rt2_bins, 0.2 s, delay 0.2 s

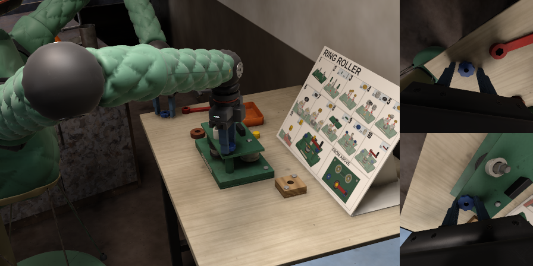R 604 -389 103, 0 0 -100, 69 72 0, 35. L 539 66 18, 0 0 -100, 68 -73 0, 50. Camera 255 -1399 700, 23 86 -46, 95 -30 -8

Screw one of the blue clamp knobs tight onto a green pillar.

0 129 128 130 128 128 42 197 128 128 128 128 128 128 138
